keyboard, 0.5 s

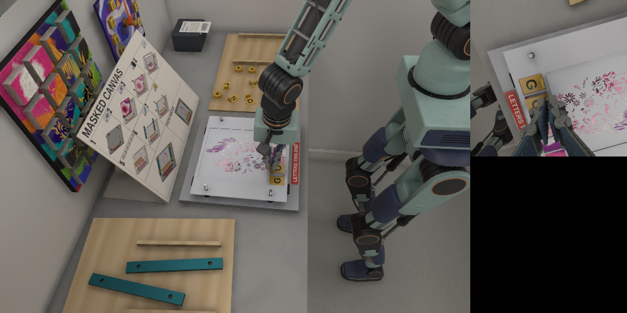R 52 723 546, -4 100 7, -99 -5 14, 3. Base. Camera 799, -5 78 62, 100 6 0

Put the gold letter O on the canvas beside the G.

> a1 f1 s1 x3
